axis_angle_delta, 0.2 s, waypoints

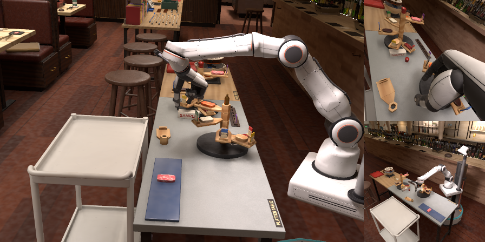R 690 107 208, 23 -8 -97, -28 -96 1, 27, tips 21 33 177, 21 101 178, 9 62 105, -14 57 94, -30 55 85. Base. Camera -89 1497 789, 45 -80 -39, -86 -51 5

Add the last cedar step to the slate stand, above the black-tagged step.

position: 3.9 2.1 -2.9; rotation: -0.19 -0.85 -0.49 7.6; gripper: 2.7; thumb: 0.0 -0.1 0.0; index: 0.0 0.0 0.0; middle: 0.0 0.0 0.0; ring: 0.0 0.0 -0.1; little: 0.1 0.0 -0.1
base: 0.0 0.0 0.0
